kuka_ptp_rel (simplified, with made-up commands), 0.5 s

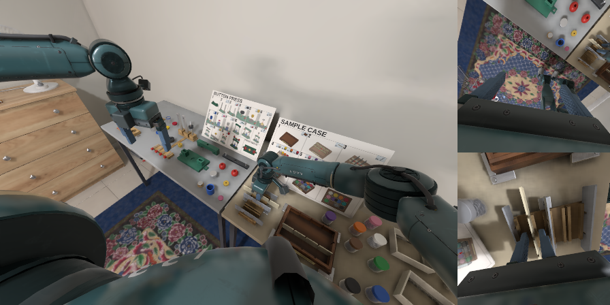R joints 74 4 -110 61 -94 64 -10, 498 -9 815, 0 0 -100, -94 34 0, 22. L joints -26 114 32 117 111 -83 38, 373 338 1128, 0 0 -100, 0 -100 0, 110. Torso joints 471. Base. Head 16 43. Camera 109 23 1405, 71 20 -68, 28 -96 0

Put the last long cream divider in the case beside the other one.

R: PTP_REL {A1 -0.02, A2 -0.05, A3 0.01, A4 -0.07, A5 0.02, A6 0.00, A7 -0.05}
R: GRIP(0.2)
